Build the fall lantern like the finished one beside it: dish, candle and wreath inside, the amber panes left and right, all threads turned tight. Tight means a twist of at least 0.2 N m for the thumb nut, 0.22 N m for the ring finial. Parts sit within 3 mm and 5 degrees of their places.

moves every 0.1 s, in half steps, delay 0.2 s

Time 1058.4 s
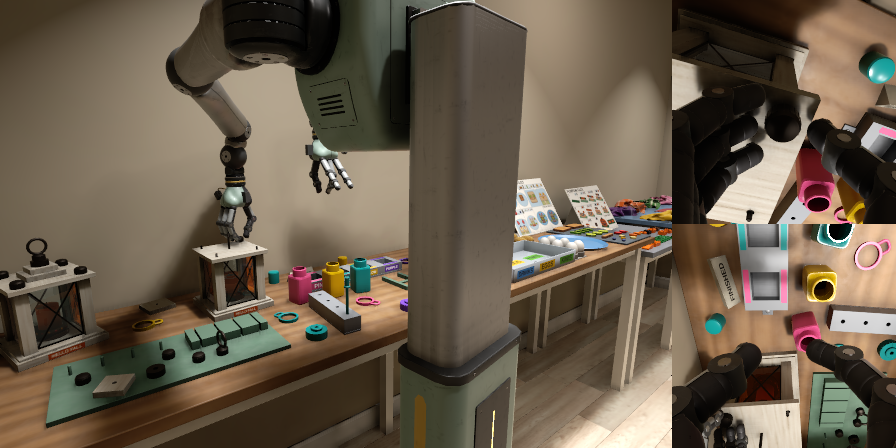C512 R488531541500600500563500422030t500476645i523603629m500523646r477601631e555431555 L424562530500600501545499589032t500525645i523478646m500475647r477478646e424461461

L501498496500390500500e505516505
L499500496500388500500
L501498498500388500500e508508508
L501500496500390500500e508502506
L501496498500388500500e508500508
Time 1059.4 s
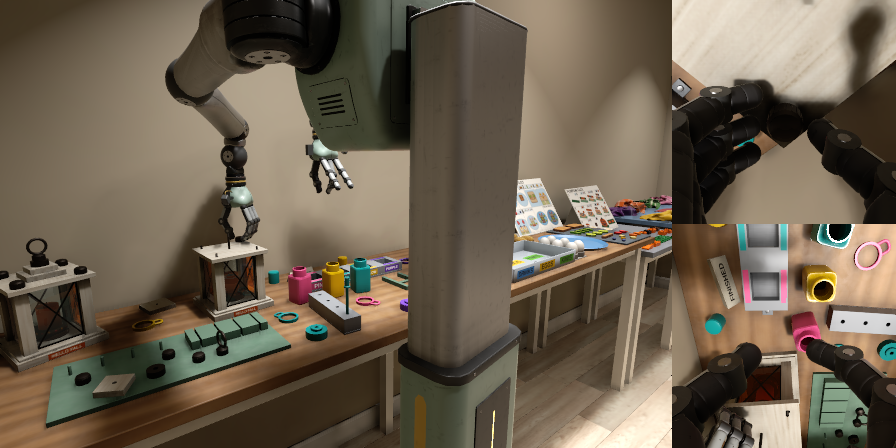C512 R488531541500600500563500422030t500476645i523603629m500523646r477601631e555431555 L424562530499600501400499497031t500525645i523477647m500477647r477477647e424465460

L501498496500390500500e507502504
L501498496500388500500e507504504
L501498496502388499500e502506499
L501498496502390499500e502502499
L499498496500390500500e508502506
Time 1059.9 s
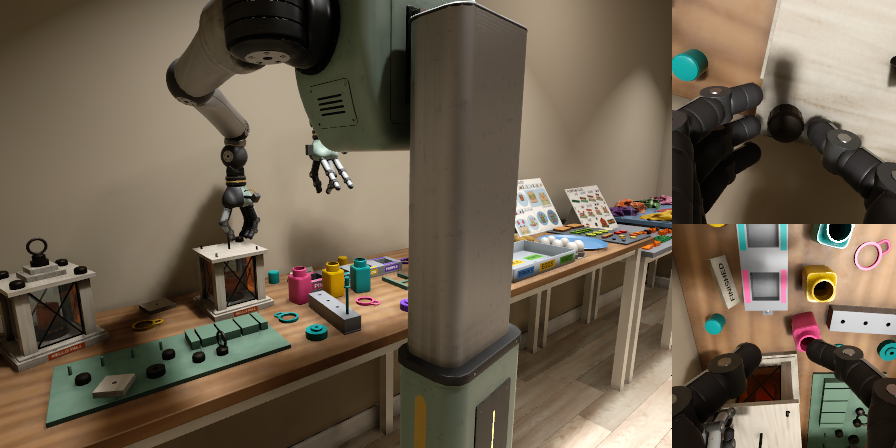C512 R489531541500600500563500422030t500476645i523603629m500523646r477601631e555430555 L424562530499600501452501412031t500525645i523477647m500477647r477477647e424465460

L499498496500390500500e507500504
L501498496500388500500e507504502
L501498496500390500500e507504504
L501500496500388500500
L501500496500414500500
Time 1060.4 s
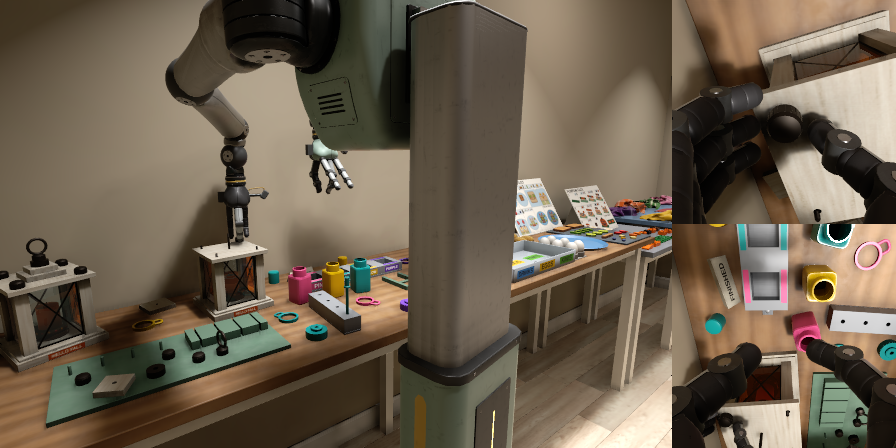C512 R489531541500600500563500422030t500476645i523603629m500523646r477601631e555430555 L424562530500600501551501414031t500525645i523477647m500477647r477477647e424465460

L500506494500456500500
L500508494
L499506496
L501504496
hold
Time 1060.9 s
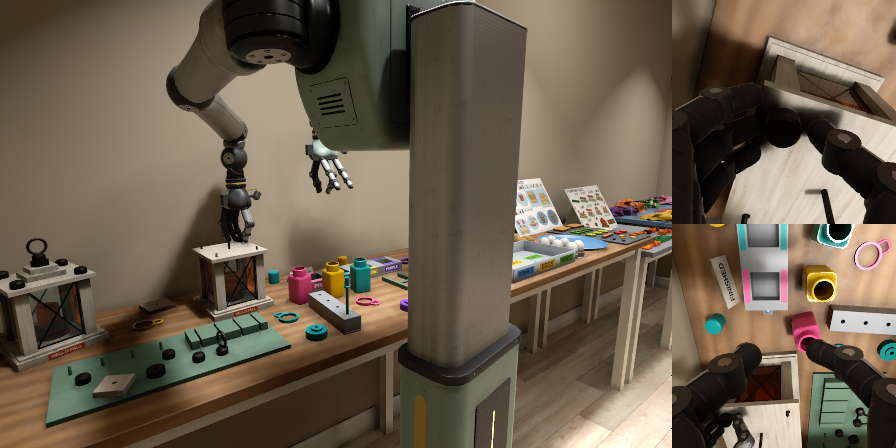C512 R488531541500600500563500422030t500476645i523603629m500523646r477601631e555431555 L424564530499600501580501441031t500525645i523477647m500477647r477477647e424468460

hold
hold
L499494496m500501500
L499490496
L499490498
L501494496
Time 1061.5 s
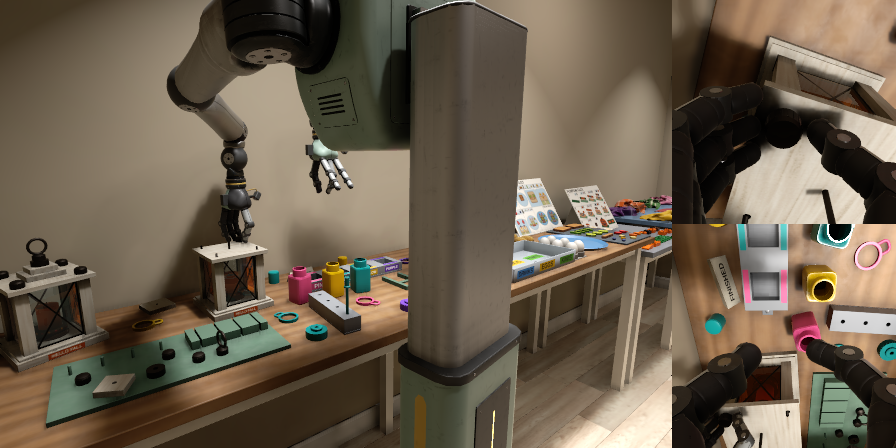C512 R488531541500600500563500422030t500476645i523603629m500523646r477601631e555431555 L424563530499600501580501440030t500525645i523477647m500477647r477477647e424468460

hold
hold
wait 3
L498498494
hold
hold
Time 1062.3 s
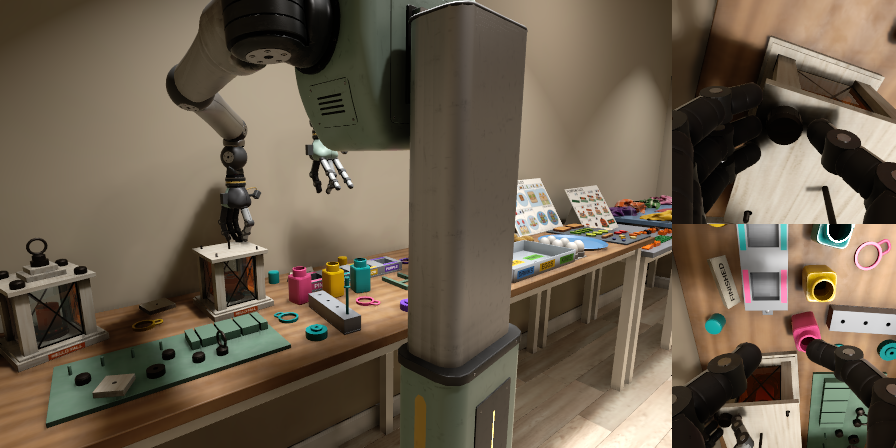C512 R488531541500600500563500422030t500476645i523603629m500523646r477601631e555431555 L424562530499600501580501440030t500525645i523477647m500477647r477477647e424468460

hold
Lt500496500i500503500m500504500r500504500
Lt500495500i500505500m500505500r500505500
Lt500495500m500505500r500505500
Lt500495500i500505500m500505500r500505500
Lt500495498i500502499m500503499r500503499
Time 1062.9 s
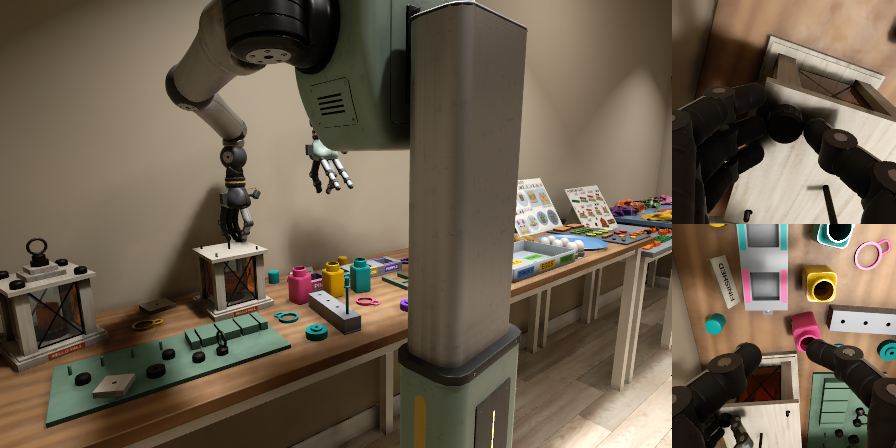C512 R489531541500600500563500422030t500476645i523603629m500523646r477601631e555431555 L423562530499600501580501440023t500521645i523481647m500481647r477481647e424468460

Lt500483493i500507497m500509496r500508497
Lt500474487i500512495m500515494r500512495
Lt500476488i500510496
L499498496502526499500t500479490i500507498m500517494e503490503
L498498499502572499500t500482493
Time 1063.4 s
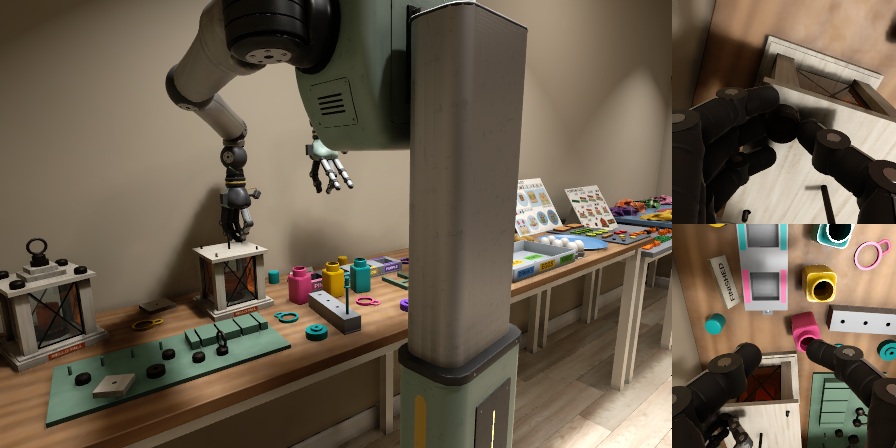C512 R489531540500600500563500422030t500476645i523603629m500523646r477601631e555431555 L424562530500600500580501440018t500515643i523492643m500480647r477493643e424468460

L498498499500606500500t500485495i500500501r500500501
L498500499500618500500t500488495i500499501r500499501
L500500500502620499500t500490496i500498501m500515495r500498501e506472509
L500502500502618499500t500492497i500497501m500513496r500497501
L500500500500620500500t500494498i500496502m500512497r500496502
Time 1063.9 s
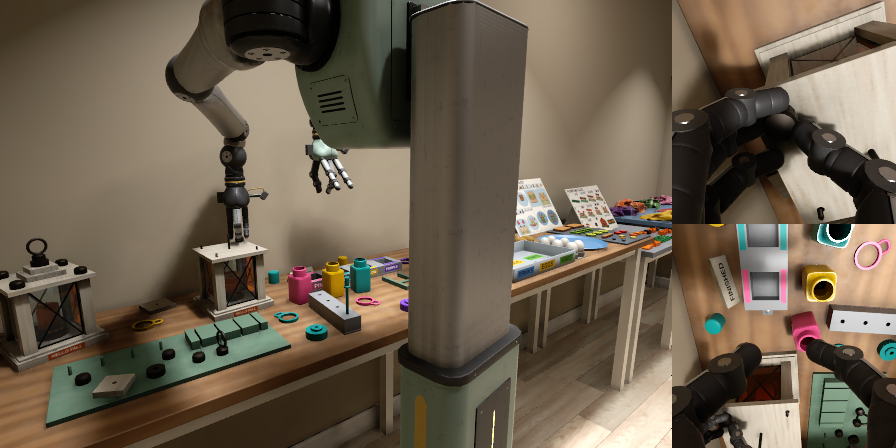C512 R488531540500600500563500422030t500476645i523603629m500523646r477601631e555430555 L423562529500600501505501400017t500514643i523493643m500479647r477494643e424461460

L502500499500620500500t500495499
L502502499500618500500i500497501m500514495r500497501e516474514
L503502497500616500500t500496499m500512496
L503500495500614500500t500497499i500498501m500510497r500498501
L501502496499614498500t500497499i500498501m500510497e506498507
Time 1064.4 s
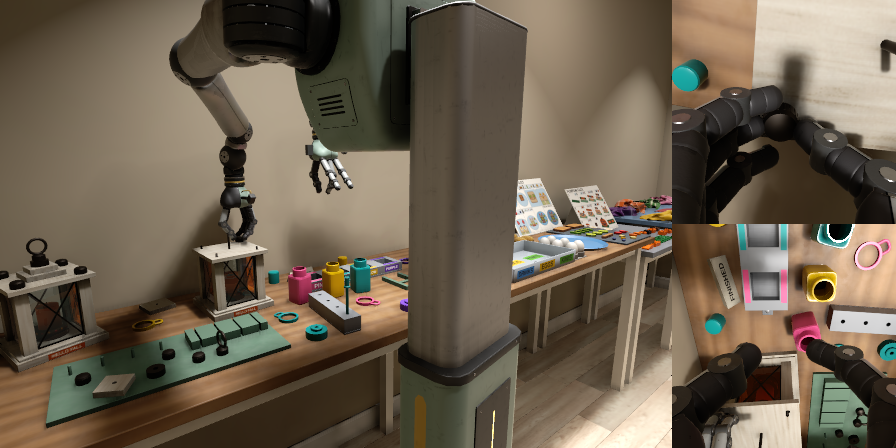C512 R489531541500600500563500422030t500476645i523603629m500523646r477601631e555431555 L423562530499600501414500449018t500516644i523489645m500480647r477490645e427453463

L501502496499614498500m500511497e503508505
L501502496500610500500r500499500e501512504
L501502496500612500500e502510506
L500502494500614500500t500496499i500501500m500512497r500501500e503508503
L500502494500614500500e503506503
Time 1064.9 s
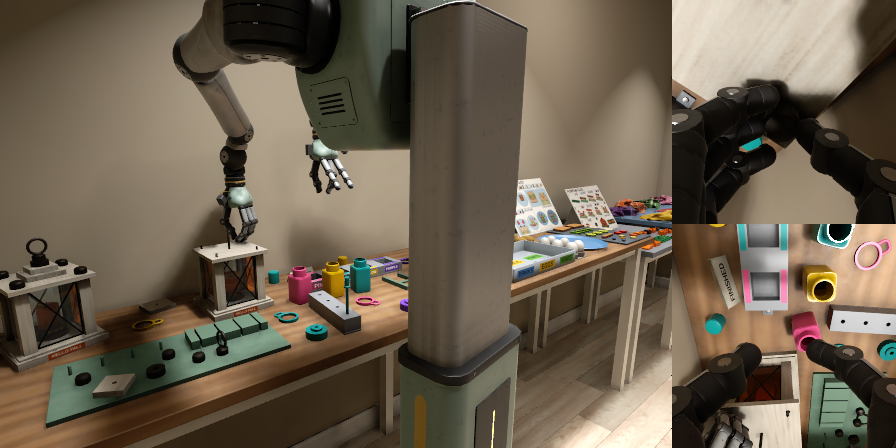C512 R489531541500600500563500422030t500476645i523603629m500523646r477601631e555431555 L423562530500600501413499549019t500517644i523488646m500480647r477488645e428452463

L500502494500612500500t500494499m500512496e502512501
L500502494500616500500t500495499m500510497e505508503
L498502494500616500500m500509497e503508503
L501502496500616500500t500496499i500499500r500499500e505508505
L501502496500618500500t500497499i500498500m500508497r500498500e507508504
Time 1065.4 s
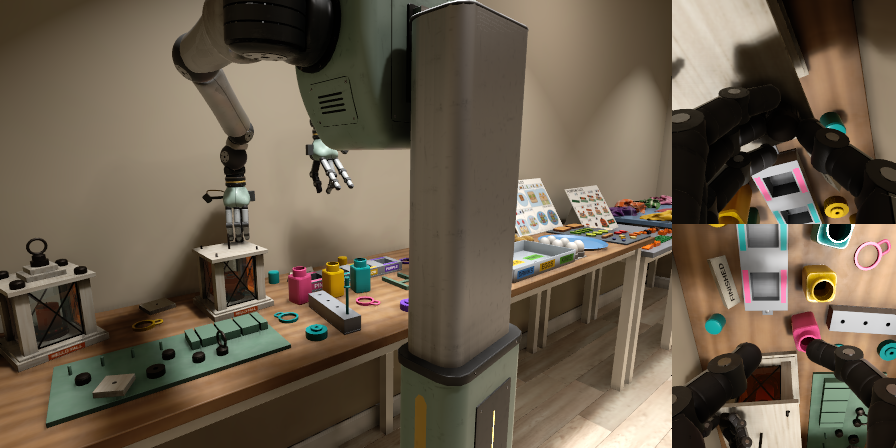C512 R489531541500600500563500422030t500476645i523603629m500523646r477601631e555430555 L424562530500600501501499600018t500517645i523488645m500481648r477489645e427452463

L500502494500620500500t500498499e505508503
L498502494500618500500m500507498e505508503
L499502496501618502500t500497499m500509497e503508503
L501502496501618502500t500493498i500502500m500511497r500502500
L501502496500608500500t500490497i500503499m500512496r500503499
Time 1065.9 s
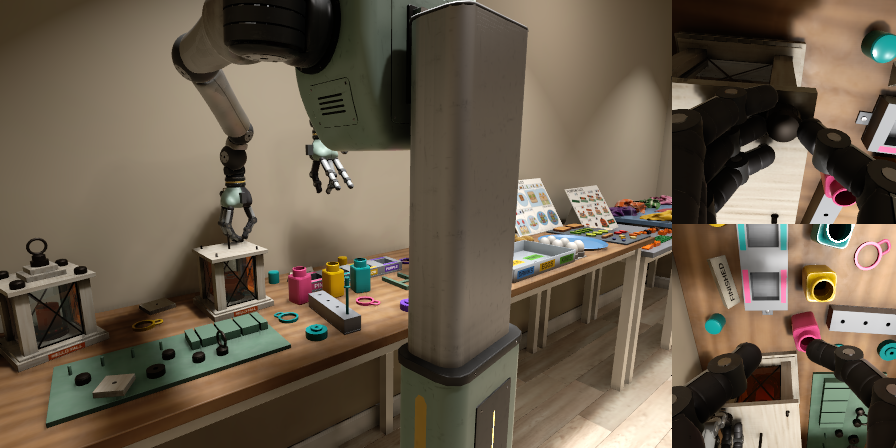C512 R489531541500600500563500422030t500476645i523603629m500523646r477601631e555431555 L424562530500600501589500545019t500518645i523487646m500481647r477487645e427452463

L501500496500566500500t500489497i500504499m500513496r500504499
Lt500491497i500502499r500502499
Lt500493498m500511497
Lt500495498i500499500m500510496r500499500
L499502496500500500500t500497499m500507498
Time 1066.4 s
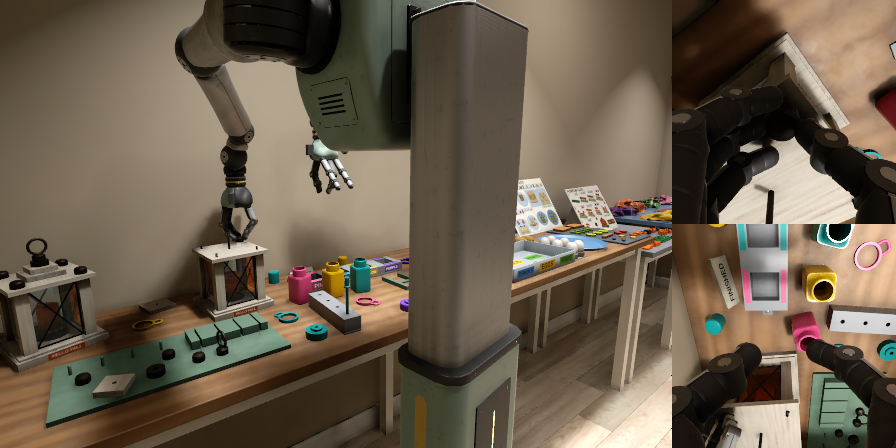C512 R489531541500600500563500422030t500476645i523603629m500523646r477601631e555431555 L424562530500600501600500496018t500516644i523490644m500481648r477491644e429449464

L497502497500502500500t500499499i500499500m500502499r500499500
L498500499500506500500t500499500m500499500
L498500499500508500500t500500499
L499500496500496500500t500501500i500499500m500499500r500499500
L499500496501450502500i500498500m500499500r500498500e489528497
L499500496501404502500t500503500i500496500m500497500r500496500
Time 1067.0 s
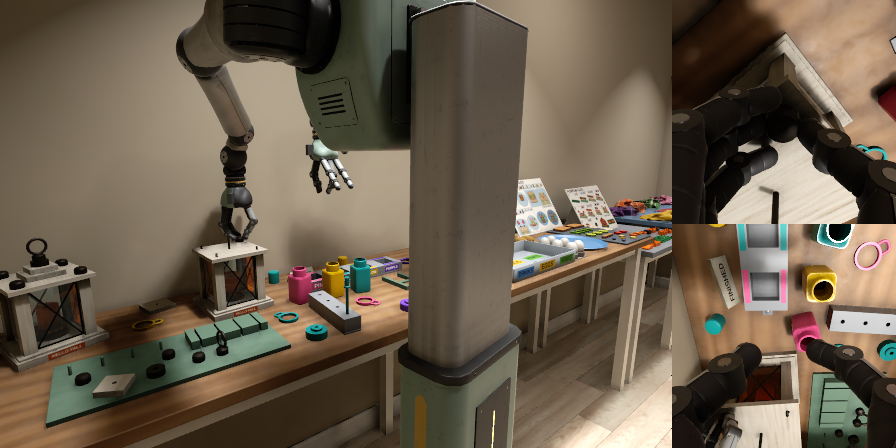C512 R489531541500600500563500422030t500476645i523603629m500523646r477601631e555431555 L424562530500600501600500493021t500518644i523489645m500479647r477490645e429449464

L497498495500386500500t500507500i500492501m500495499r500491501e487546491
L499498496500384500500t500508500i500491501m500497499r500490501
L501498496500382500500t500506501i500492502m500499500r500492502
L503498497500384500500t500501500m500501500r500495501
L501498496500384500500
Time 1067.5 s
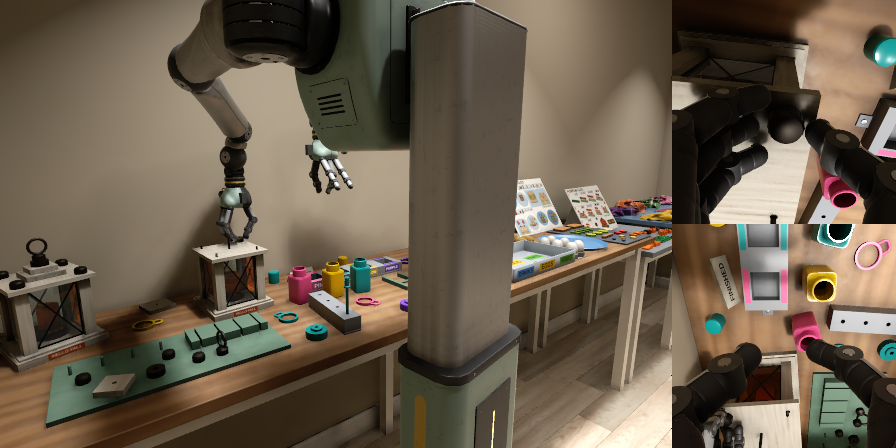C512 R488531541500600500563500422030t500476645i523603629m500523646r477601631e555431555 L424562530500600501560500580032t500525645i523480646m500475647r477480646e425459461

L501498496500382500500
L501498496500384500500t500499500i500499500
L501500496500382500500
L499500496500384500500e507518502
L499498496500384500500r500499500e507506502
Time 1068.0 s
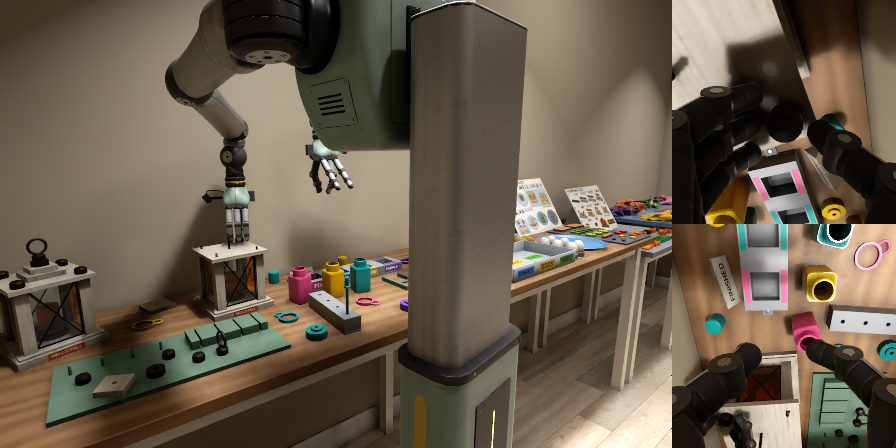C512 R488531541500600500563500422030t500476645i523603629m500523646r477601631e555431555 L424562530500600501456499590031t500525645i523477647m500476647r477478646e424467460

L501496498500384500500e508504506
L501498496500382500500e505502505
L501498496500382500500e505498505
L499496496500384500500e506500507
L501498496500384500500e507504504
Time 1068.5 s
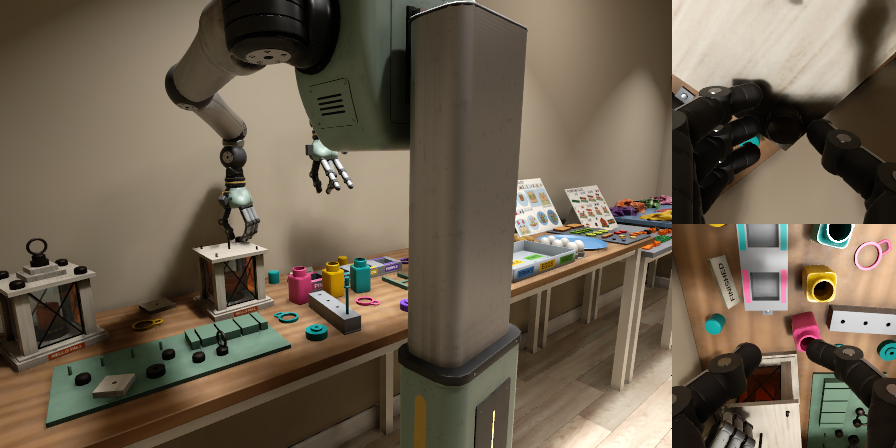C512 R489531541500600500563500422030t500476645i523603629m500523646r477601631e555431555 L423562530500600501400500503031t500525645i523477647m500476647r477477646e424467459

L501500496500382500500e507504504
L501498496500382500500e507502502
L501498496500382500500e507504502
L501498496500382500500e507504502
L501498496500382500500e505502505
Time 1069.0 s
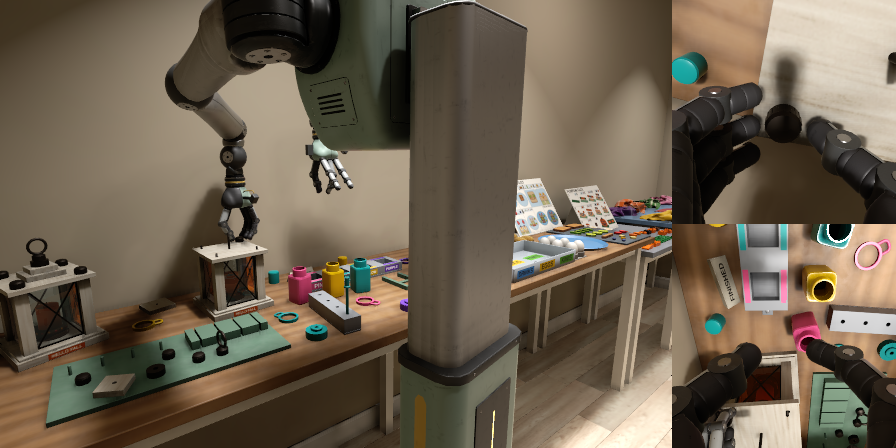C512 R489531541500600500563500422030t500476645i523603629m500523646r477601631e555430555 L424562530500600501450501413031t500525645i523477647m500476647r477477646e424467460

L501498496500382500500e506502507
L501498496500382500500e507502502
L501498496500384500500e508498506
L501500496500394500500
L501500496500434500500
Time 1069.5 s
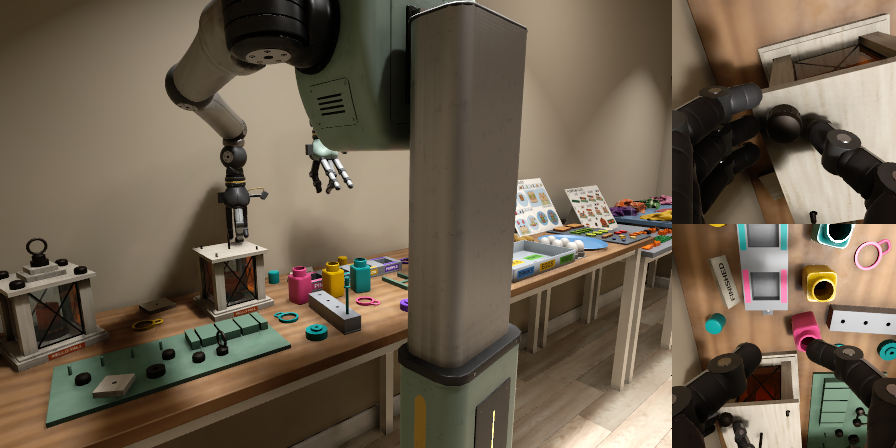C512 R488531541500600500563500422030t500476645i523603629m500523646r477601631e555430555 L424562530500600501554501416031t500525645i523477647m500476647r477477646e424467460

hold
hold
Lm500501500
Lt500497500i500504500m500505500r500503500
Lt500496500i500505500m500506500r500504500
Lt500496500i500505500m500506500r500504500
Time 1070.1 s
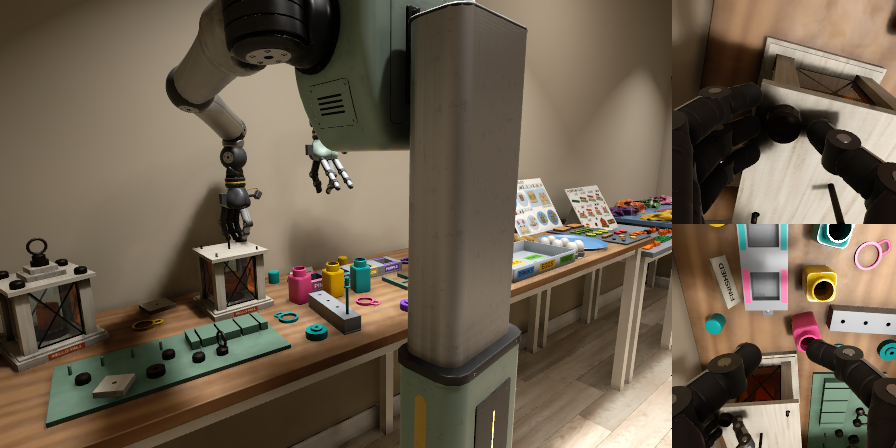C512 R489531541500600500563500422030t500476645i523603629m500523646r477601631e555431555 L424563530500600500576501435029t500524645i523477647m500477647r477477646e424468460

Lt500496500i500505500m500506500r500504500
Lt500496500i500504500m500501499r500504500
Lt500501500i500501500m500502499r500501500
L501498496t500488496i500505498m500509497r500505499
Lt500478490i500510496m500515495r500510496
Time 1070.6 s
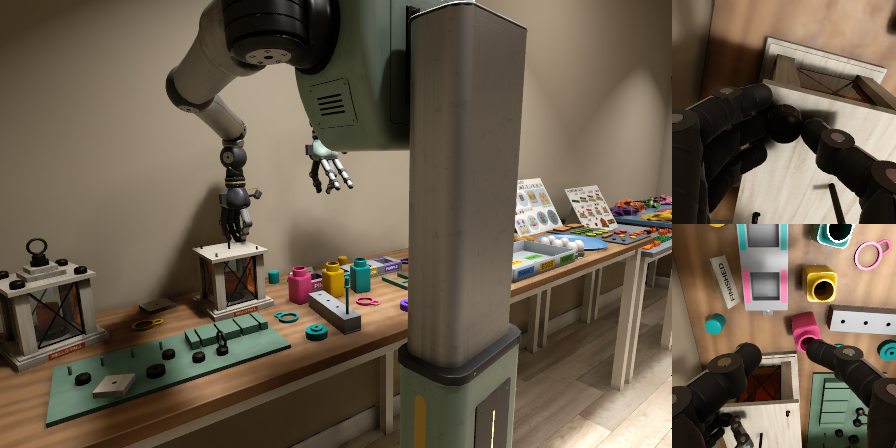C512 R488531541500600500563500422030t500476645i523603629m500523646r477601631e555431555 L424563530500600500576501434022t500520645i523484647m500480647r477483646e424468460

L501498498502530499500t500474487i500513495m500517494r500512495
L501498498502576499500t500478490i500509497r500508497e505472505
L498498499502606501500t500481492m500519494r500504499
L498498499501616502500t500485494i500500501r500500501
L498500501500616500500t500488495i500498501m500518494r500498501
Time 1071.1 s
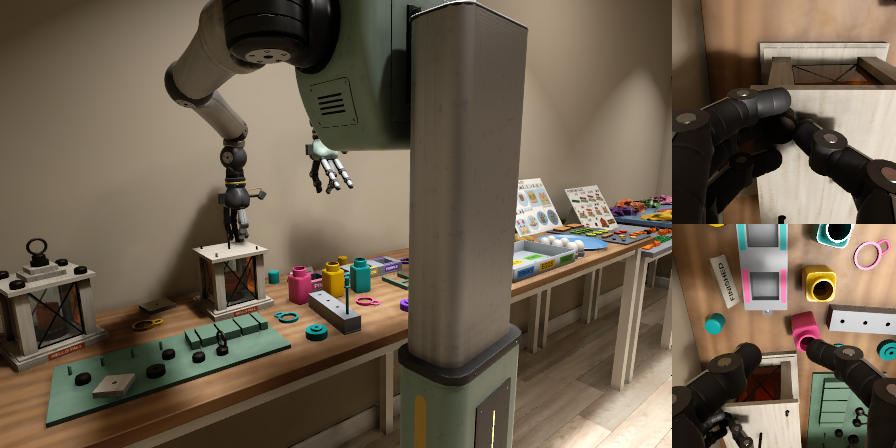C512 R488531540500600500563500422030t500476645i523603629m500523646r477601631e555430555 L424563529500600501538501408017t500514643i523496642m500479648r477493642e424464460

L499500502500618500500t500491496i500497501m500516495r500497501
L500500500500618500500t500493497i500496501m500514495r500496501
L500500500500620500500t500494498i500496501m500513496r500496501e516474514
L500500500500616500500t500494498i500497501m500515495r500497501
L502500499502616499500t500493498r500499501
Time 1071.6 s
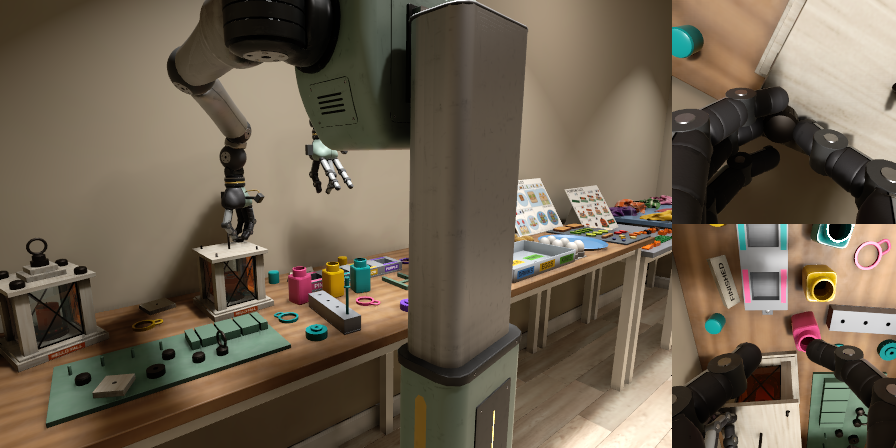C512 R488531540500600500563500422030t500476645i523603629m500523646r477601631e555431555 L423563530499600500437500423018t500516643i523492644m500480648r477490644e426457462

L501500498502616499500t500491497i500500501m500515495e507490504
L501500498500618500500i500501500r500501500e508502506
L501500498500618500500m500515495e507508504
L501500498500616500500e505508505
L501502496500616500500e503508505
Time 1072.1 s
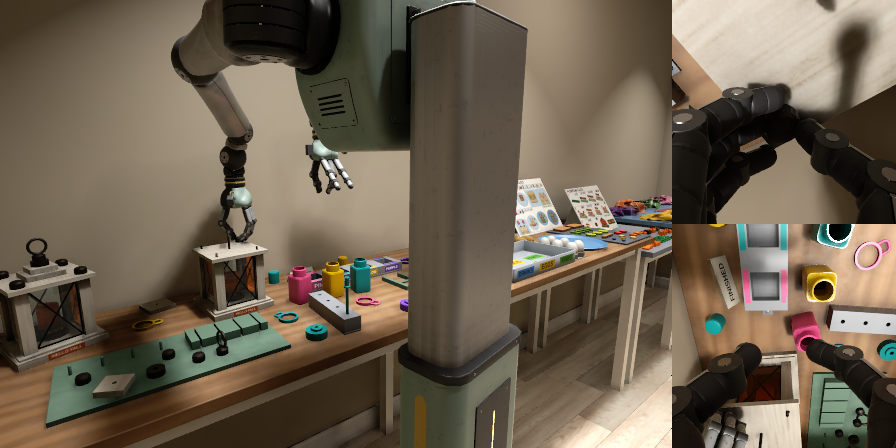C512 R488531541500600500563500422030t500476645i523603629m500523646r477601631e555431555 L423562530500600501402499519018t500516644i523491644m500481648r477489644e427454463

L501500496500616500500t500493497i500499500m500514495e503508505
L501500496500616500500t500493498r500499501e503508505
L501502496500616500500e503510505
L501500496500616500500r500499500e505508505
L501500496500616500500t500493498e505508505
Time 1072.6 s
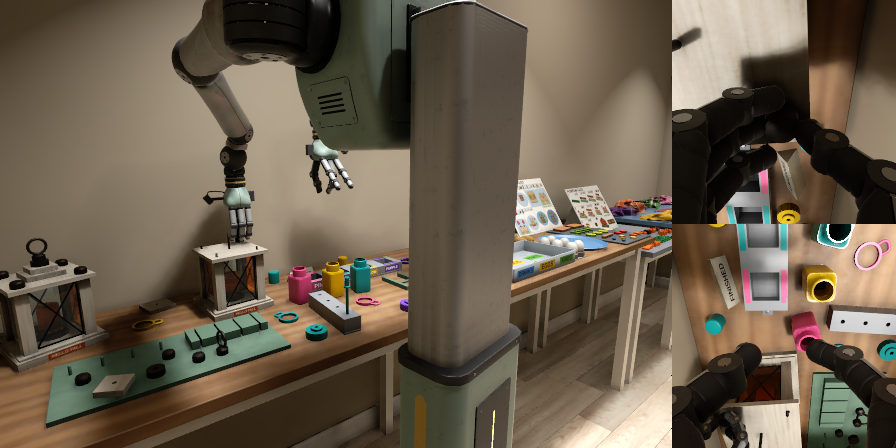C512 R489531541500600500563500422030t500476645i523603629m500523646r477601631e555431555 L424563531500600501470499595018t500516644i523491644m500480648r477489645e427454463

L501502496500616500500e504506507
L501500496500616500500m500513496e505506505
L501500496500616500500e505506505
L501502496500618500500e503508505
L499502496502616499500
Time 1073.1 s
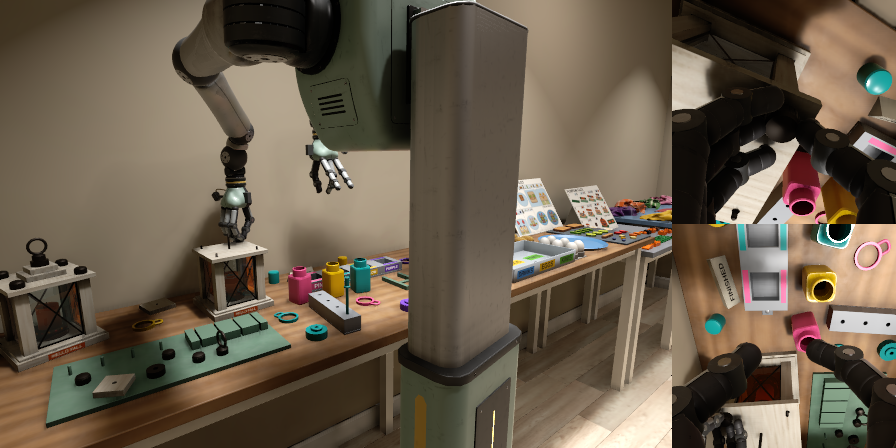C512 R489531541500600500563500422030t500476645i523603629m500523646r477601631e555431555 L424563530500600500570500572018t500517644i523491644m500481648r477488644e427454463

L499500496502614499500
L499500496501586502500
L499500496501542502500
hold
hold
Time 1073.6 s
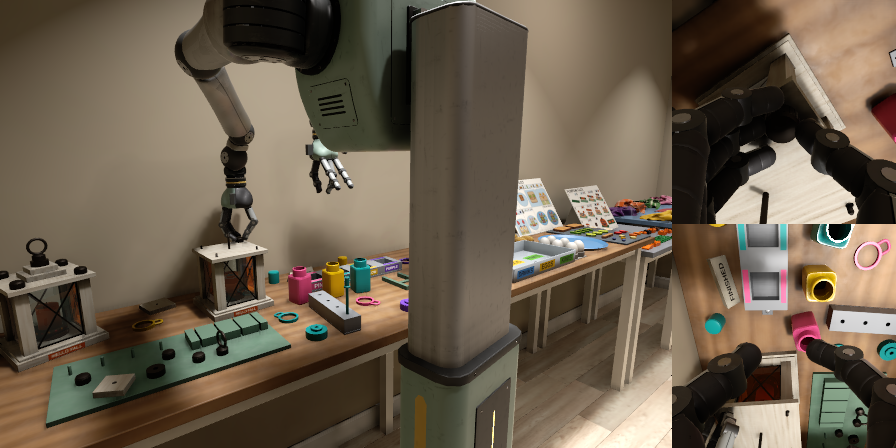C512 R489531541500600500563500422030t500476645i523603629m500523646r477601631e555431555 L424563530499600501600501498018t500517644i523491644m500481648r477488644e429450464

Lt500494498
L497500497500502500500t500497499m500506498
L497500497500506500500t500501500m500500501
L497500497500506500500i500499500m500499500r500499500
L497500497500498500500m500499500
L499498496500456500500t500501500i500498500m500499499r500498500
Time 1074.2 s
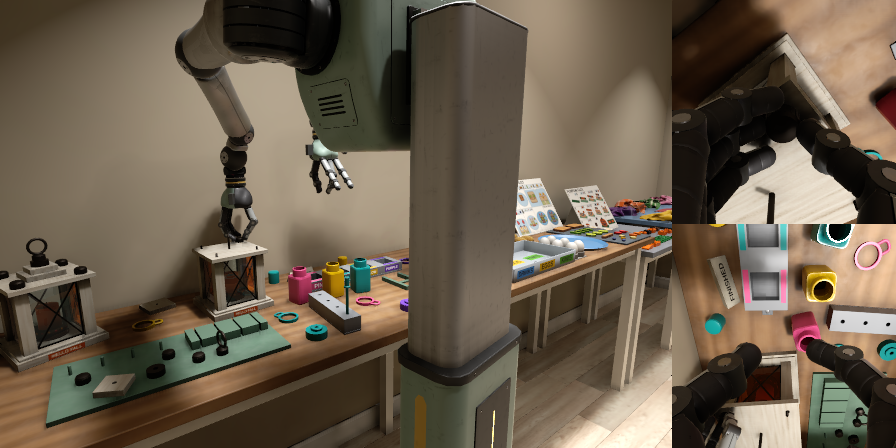C512 R489531541500600500563500422030t500476645i523603629m500523646r477601631e555431555 L424563530500600501600500494020t500518644i523491644m500480648r477488644e429450464

L499498498501408502500t500501500i500497500m500498500r500497500e486546493
L497498497501384502500t500506500i500493500m500495499r500494500
L498498494500382500500i500491501m500497499r500493501
L499496496500384500500t500506500i500491502m500499499r500493502
L503498495500384500500i500493502r500495502
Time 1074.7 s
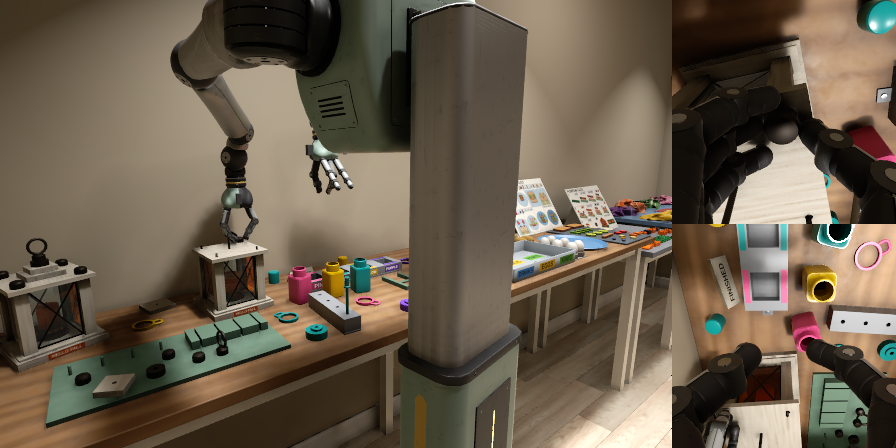C512 R488531541500600500563500422030t500476645i523603629m500523646r477601631e555431555 L423563530499600501582500557027t500521644i523486644m500477647r477484645e425458462

L503500495500386500500t500501500
L501500496500386500500m500501500r500498501
L499498496500384500500
L499498496500382500500r500499500
L501500496500384500500e509518502
